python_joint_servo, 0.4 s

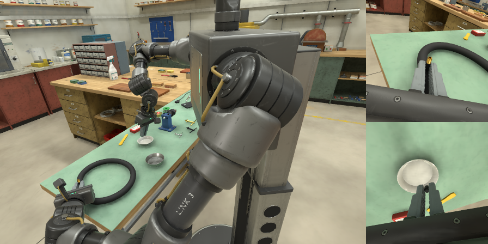R joints 90 47 -128 138 -67 -45 -145, 373 -332 65, 30 -8 -95, 60 79 12, 9. L joints 31 12 -35 67 -48 5 -163, 587 -25 38, 30 -92 -26, -95 -31 0, 9. Torso joints 822. Base. Camera 207 549 568, -4 -89 -46, -100 8 -5
right.servo_j([1.576, 0.819, -2.229, 2.412, -1.170, -0.782, -2.528])
right.gripper.move(0.009)
left.servo_j([0.547, 0.211, -0.604, 1.173, -0.834, 0.091, -2.842])
left.gripper.move(0.009)
torso.move(0.822)
base.move(0.000, 0.000, 0.000)

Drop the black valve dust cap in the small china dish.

right.servo_j([1.504, 0.858, -2.227, 2.394, -1.132, -0.878, -2.583])
right.gripper.move(0.000)
left.servo_j([0.546, 0.210, -0.605, 1.172, -0.832, 0.092, -2.844])
left.gripper.move(0.000)
